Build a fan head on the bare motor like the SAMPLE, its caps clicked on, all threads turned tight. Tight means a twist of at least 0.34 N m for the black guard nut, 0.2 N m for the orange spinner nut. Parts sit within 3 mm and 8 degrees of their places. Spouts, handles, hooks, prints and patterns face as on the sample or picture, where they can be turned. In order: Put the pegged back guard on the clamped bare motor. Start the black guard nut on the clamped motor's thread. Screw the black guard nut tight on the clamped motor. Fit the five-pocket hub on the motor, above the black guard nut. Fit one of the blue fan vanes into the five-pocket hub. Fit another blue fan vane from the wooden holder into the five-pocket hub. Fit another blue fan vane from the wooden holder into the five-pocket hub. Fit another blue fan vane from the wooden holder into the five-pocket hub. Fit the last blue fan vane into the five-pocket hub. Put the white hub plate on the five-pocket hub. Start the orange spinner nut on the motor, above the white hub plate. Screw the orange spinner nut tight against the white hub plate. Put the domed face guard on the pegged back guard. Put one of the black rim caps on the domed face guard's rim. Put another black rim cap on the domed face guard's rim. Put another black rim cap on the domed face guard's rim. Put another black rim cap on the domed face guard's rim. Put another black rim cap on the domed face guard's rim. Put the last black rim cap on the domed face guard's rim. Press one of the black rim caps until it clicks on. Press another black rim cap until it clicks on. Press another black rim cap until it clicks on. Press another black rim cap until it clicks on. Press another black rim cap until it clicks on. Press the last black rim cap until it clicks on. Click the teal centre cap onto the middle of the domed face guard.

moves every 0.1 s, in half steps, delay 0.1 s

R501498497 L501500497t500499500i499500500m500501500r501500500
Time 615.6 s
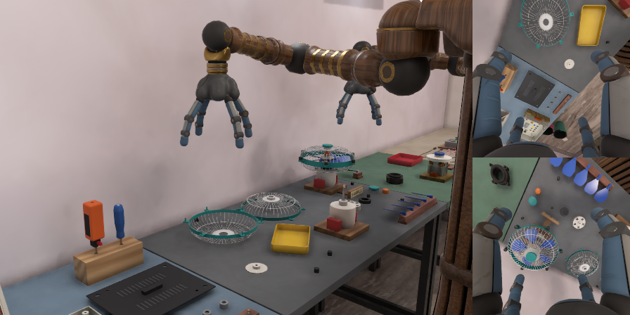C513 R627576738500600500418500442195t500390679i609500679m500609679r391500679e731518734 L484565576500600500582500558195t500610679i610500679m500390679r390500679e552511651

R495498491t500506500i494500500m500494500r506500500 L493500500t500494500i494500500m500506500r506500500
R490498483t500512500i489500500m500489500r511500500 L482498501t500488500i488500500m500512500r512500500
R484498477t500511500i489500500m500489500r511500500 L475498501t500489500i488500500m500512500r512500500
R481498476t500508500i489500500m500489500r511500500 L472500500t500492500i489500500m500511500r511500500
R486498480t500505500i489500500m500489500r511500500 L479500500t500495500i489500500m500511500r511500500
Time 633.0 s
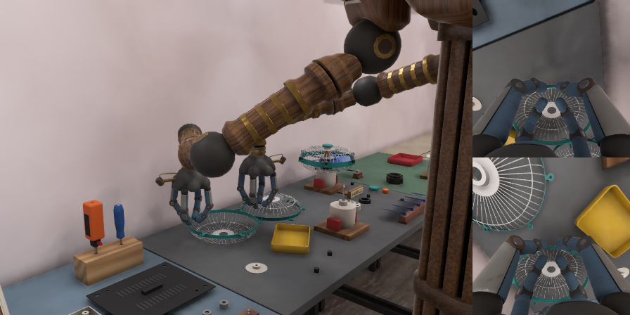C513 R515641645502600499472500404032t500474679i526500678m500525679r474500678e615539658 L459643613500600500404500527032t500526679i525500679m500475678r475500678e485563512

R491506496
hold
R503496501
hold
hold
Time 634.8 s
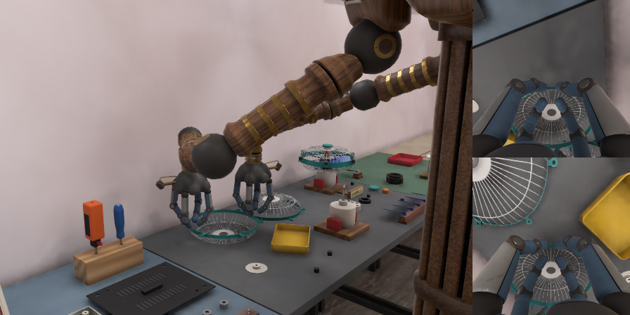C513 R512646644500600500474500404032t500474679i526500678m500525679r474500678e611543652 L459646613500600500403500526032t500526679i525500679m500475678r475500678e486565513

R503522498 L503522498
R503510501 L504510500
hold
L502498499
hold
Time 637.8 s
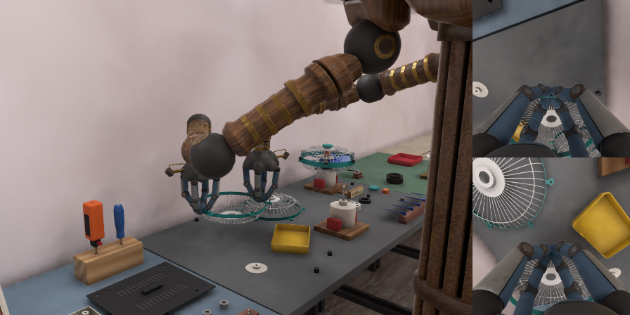C513 R523631645499600500477500403003t500489678i511500679m499511679r489500679e623535666 L471631613500600501403500523004t500512678i511500678m499488678r489499678e485563509

R589450517499492498500m501482489 L599452502499492498500
R593458517499492498500e574480547 L603460502499492498500e503506512
R596464518500490496500e574478543 L606466503499492498500e485482518
R596468518500490496500e576480539 L607466504497492499500e470460524
R598470517498492497500e580484534 L608468502497492499500e474464531
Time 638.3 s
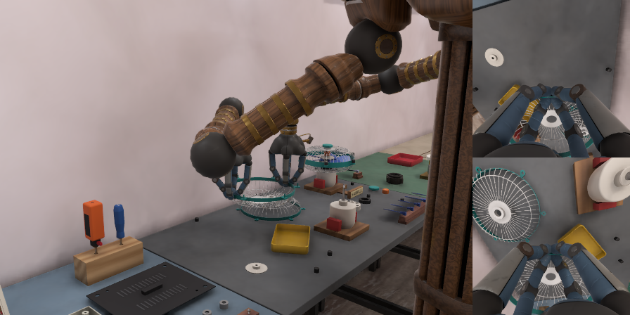C513 R545620650499600501484500401003t500489678i511500679m499511679r489500679e642531678 L496621614500600501401500516004t500512678i511500678m499488678r489499678e485563510

R598470517499492498500e583482530 L609470503499492498500e477466539
R599470518501490497500e583480528 L609470503499490498500e476464549
R597468519501490497500e583478523 L609468503499490498500e473454560
R596468518498492497500t500513493i484501490e584478520 L609468503499492498500e482464568
R596468518498492497500e585476515 L609470503499492498500e484462579
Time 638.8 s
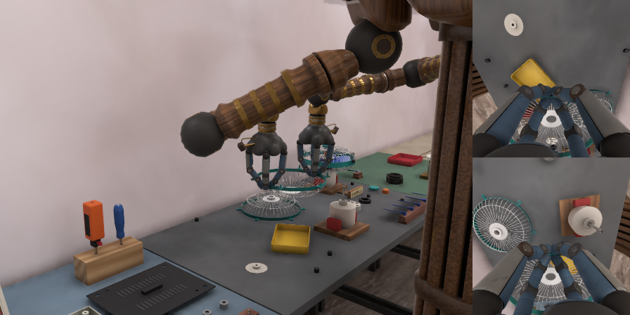C513 R573611655499600500493500400003t500489678i511500679m499511679r489501679e672524687 L527611615500600501400500507004t500512678i511500678m499488678r489499678e478551524

R596470518501490497500e588476511 L610470502499492498500e494476585
R596470518501490497500e587474507 L610468505500492500500e502476594
R598472517501492497500e590472503 L610470505497492499500e507474603
R597474515501492497500e591472497 L609474503497492499500e509464611
R593478517499492498500e591476493 L607480504500492500500e518468610
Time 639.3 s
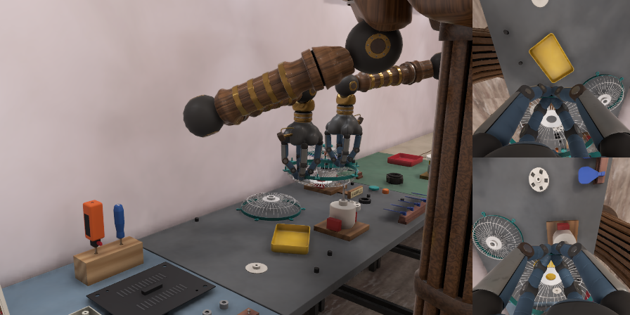C513 R597604659499600500500500400003t500489679i511500679m499511679r489501679e693518688 L554604616500600500400500499004t500512678i511500678m499488678r489499678e477545543

R585486515499492498500 L599486502500492500500e530490598
R563498509501494497500 L573498501499494498500e530510566
R537510504501496497500 L544510500
R514518501 L518518499
R502522499 L503524498
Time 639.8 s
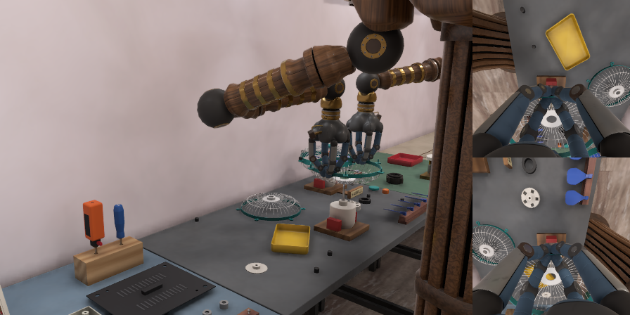C513 R614604662499600500506500400002t500489679i511500679m499511679r489501679e713515686 L574604617500600500400500494004t500512678i511500678m499488678r489499678e483543565

R498530497 L498532497
R500538496 L498538497
R501542497 L501542497
R501540497502500499500t501513492i485501491 L502540499
R501534497 L501532497
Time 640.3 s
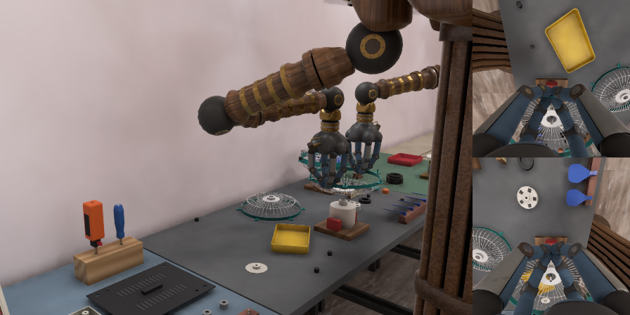C513 R614614662500600499506499400002t500489679i511500679m499511679r489501679e713520685 L573614617500600500400500494004t500512678i511500678m499488678r489499678e485548563

R499524498 L501524497
R501512497 L501512497
hold
hold
hold
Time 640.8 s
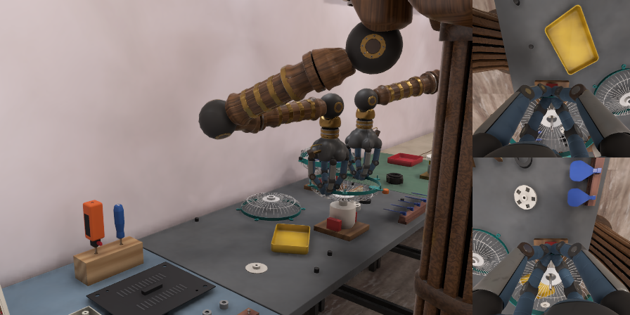C513 R614618662500600500506500400002t500489679i511500679m499511679r489501679e713524684 L574618617500600500400500494004t500512678i511501678m499489678r489500678e485550561

hold
Rt501514492i485502491 L499500498
R499500498t501514492
Rt501514492 L499500498
Rt501513492
Rt501513491
Rt501514491
Rt501514492
Rt501514492
Rt501514491 Lt499488493i485499491
Rt501514491
Rt502514491
Rt502514491
Rt502514491
R499500498t502514491 L501500497
R500510500502498499500t502514491 L502510499
R502520499t502514491i486502491 L503520498498498501500
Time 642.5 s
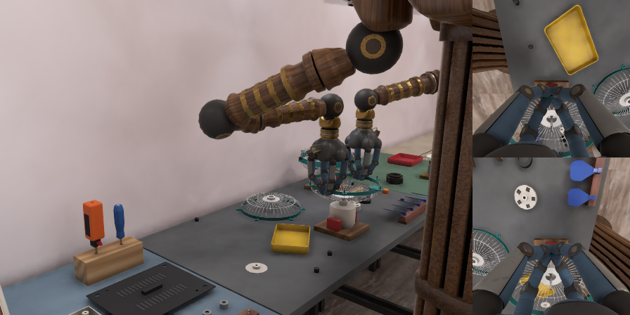C513 R613619662500600500506500400002t500489678i511500679m499511679r489501679e712524684 L573619617500600500400500494004t500512678i511500678m499488678r489499678e485550561

R502524499t502514491 L503524498
R502522499t502514492 L503522498
R501520497t502514492i486502492 L501520497
R499520498t502514492 L501520497
R500520500t502514491 L502520499
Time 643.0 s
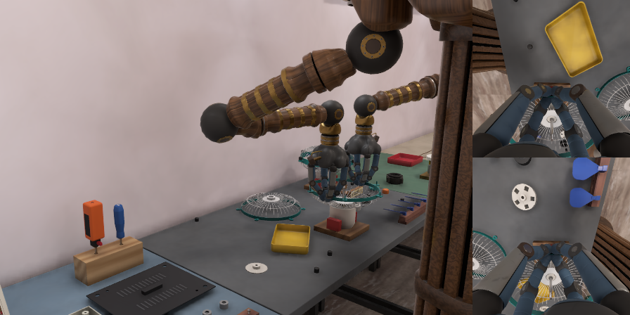C513 R614625662500600500507500400002t500489678i511500679m499511679r489501679e712527684 L574624617500600500400500493004t500512678i511500678m499489678r489499678e486553560

R502516499t502514491 L500514500
Rt502514491 L500508500
R501502497t502514491
Rt502514492
R502502499t502514491
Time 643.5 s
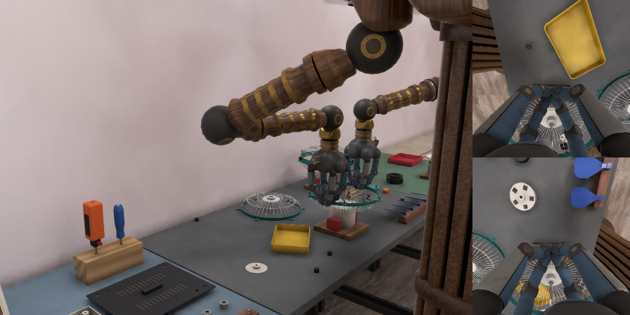C513 R614628662500600500507500400002t500490678i511501679m499511679r489501679e711529683 L574628617500600500400500493004t500512678i511501678m499489678r489500678e487554560

Rt502510494i489501494m501486492r513499492 L502502499500500500500t499491495i488499494m501513493r512500493
R502502499500500500500t501504498i496500498m500495497r505500497 Lt500497498i496500498m500504498r504500498
Rt500499500i501500500m500501500r499500500 Lt500501500i501500500m500499500r499500500
Rt500499500i501500500m500501500r499500500 Lt500501500m500499500r499500500
Rt500498500i502500500m500502500r498500500 Lt500502500i502500500m500498500r498500500
Rt500498500i503500500m500502500r498500500 Lt500502500i502499500m500498500r498500500
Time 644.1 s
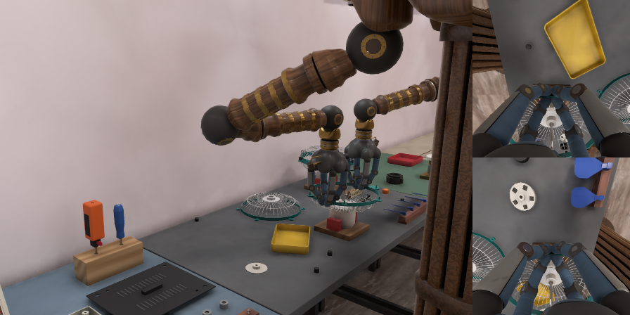C513 R614628663500600500507500400006t500488679i513501679m498513679r487501679e712529683 L574628617500600500400500493008t500514679i513501679m499487679r488500678e487554560

Rt500494500i506500500m501506500r495500500 Lt500505500i507499500m500494500r494500500
Rt500488500i511500500m501512500r488499500 Lt500508499i509499499m500493500r492500500
Rt500485500i515500500m502518499r482499500 Lt500506500i508499500
Rt500483500i517500500m501518500r482499500 Lt500503500i504500500
Rt500483500i518499500m500517500r482499500 Lt500500501i501500501
